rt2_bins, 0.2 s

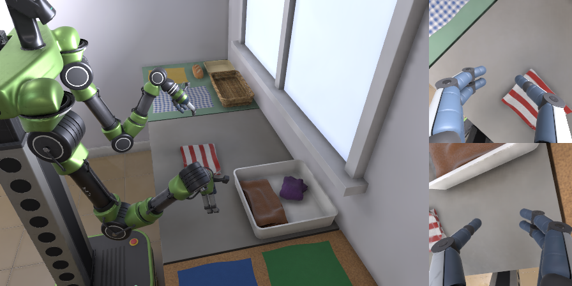R 524 -240 107, 28 7 -96, -23 -96 -13, 66, tips 0 -42 145, 12 41 146, -12 40 146. L 522 298 168, 35 28 -89, 61 -79 0, 49, tips 0 34 145, 12 -33 147, -12 -33 147. Base. Camera 346 -1033 975, 18 78 -60, 97 -23 -1

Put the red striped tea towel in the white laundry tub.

0 129 170 128 130 136 136 122 128 128 128 128 128 128 128 128 128 130 120 117 126 133 109 155 128 128 128 128 128 128 128 128 128 128 128 128
